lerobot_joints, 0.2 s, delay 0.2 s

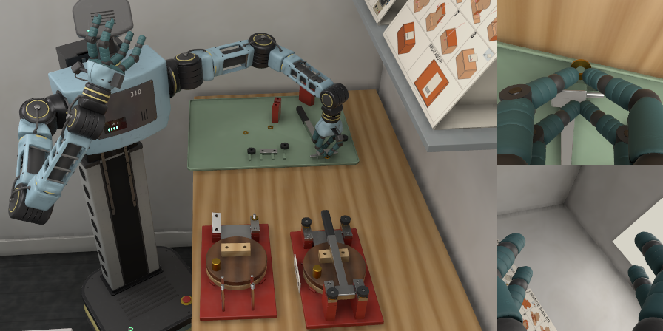R joints 65 28 -26 111 -1 29 120, 350 -66 679, -25 61 75, 29 -70 66, 99, tips 19 -58 131, 19 58 131, -19 58 131, -19 -58 131. L joints 95 94 -105 85 90 -84 64, 352 589 65, -8 0 -100, -29 -96 2, 2, tips 18 10 130, 19 -9 130, -19 -6 130, -19 6 130. Torso joints 729. Base. Camera 1540 -517 1282, -65 43 -63, 56 83 0
{"right_j1.pos": 65.3, "right_j2.pos": 27.7, "right_j3.pos": -25.5, "right_j4.pos": 111.2, "right_j5.pos": -0.6, "right_j6.pos": 28.8, "right_j7.pos": 119.8, "right_grip.pos": 89, "right_thumb_x.pos": 18.6, "right_thumb_y.pos": -57.8, "right_thumb_z.pos": 130.9, "right_index_x.pos": 18.6, "right_index_y.pos": 57.9, "right_index_z.pos": 131.3, "right_middle_x.pos": -18.6, "right_middle_y.pos": 57.9, "right_middle_z.pos": 131.0, "right_ring_x.pos": -18.6, "right_ring_y.pos": -58.0, "right_ring_z.pos": 131.1, "left_j1.pos": 94.6, "left_j2.pos": 94.3, "left_j3.pos": -104.9, "left_j4.pos": 85.1, "left_j5.pos": 89.6, "left_j6.pos": -84.1, "left_j7.pos": 63.9, "left_grip.pos": 2, "left_thumb_x.pos": 18.1, "left_thumb_y.pos": 9.7, "left_thumb_z.pos": 129.8, "left_index_x.pos": 18.6, "left_index_y.pos": -8.9, "left_index_z.pos": 130.1, "left_middle_x.pos": -18.6, "left_middle_y.pos": -5.7, "left_middle_z.pos": 130.2, "left_ring_x.pos": -18.6, "left_ring_y.pos": 5.7, "left_ring_z.pos": 130.2, "t1.pos": 728.7, "forward.pos": 0.0, "left.pos": 0.0, "turn_left.pos": 0.0}

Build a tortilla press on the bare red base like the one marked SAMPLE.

{"right_j1.pos": 65.3, "right_j2.pos": 27.7, "right_j3.pos": -25.4, "right_j4.pos": 111.2, "right_j5.pos": -0.6, "right_j6.pos": 28.9, "right_j7.pos": 119.8, "right_grip.pos": 89, "right_thumb_x.pos": 18.6, "right_thumb_y.pos": -58.2, "right_thumb_z.pos": 130.9, "right_index_x.pos": 18.6, "right_index_y.pos": 57.8, "right_index_z.pos": 131.3, "right_middle_x.pos": -18.6, "right_middle_y.pos": 57.3, "right_middle_z.pos": 131.2, "right_ring_x.pos": -18.6, "right_ring_y.pos": -58.0, "right_ring_z.pos": 131.1, "left_j1.pos": 89.6, "left_j2.pos": 85.9, "left_j3.pos": -105.8, "left_j4.pos": 55.9, "left_j5.pos": 95.9, "left_j6.pos": -81.5, "left_j7.pos": 61.4, "left_grip.pos": 0, "left_thumb_x.pos": 18.1, "left_thumb_y.pos": 3.8, "left_thumb_z.pos": 127.3, "left_index_x.pos": 18.6, "left_index_y.pos": 1.1, "left_index_z.pos": 125.7, "left_middle_x.pos": -18.6, "left_middle_y.pos": 6.0, "left_middle_z.pos": 124.4, "left_ring_x.pos": -18.6, "left_ring_y.pos": -5.1, "left_ring_z.pos": 124.4, "t1.pos": 728.7, "forward.pos": 0.2, "left.pos": -0.2, "turn_left.pos": 0.0}
